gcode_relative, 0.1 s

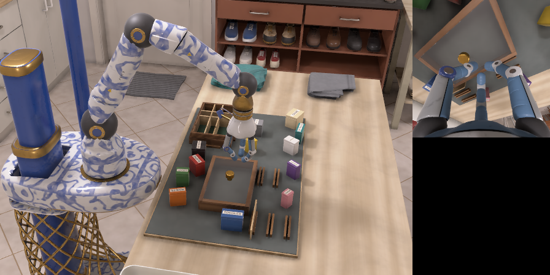R 496 49 121, -1 2 -100, 89 45 0, 16, tips 0 -16 147, 14 8 147, -14 8 147. Base. Camera 640 -1230 1038, -16 82 -55, 98 20 0

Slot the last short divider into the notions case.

G91 G1 X5.1 Y-16.6 Z0.7 A0.0 B0.5 C-6.7 S16.0
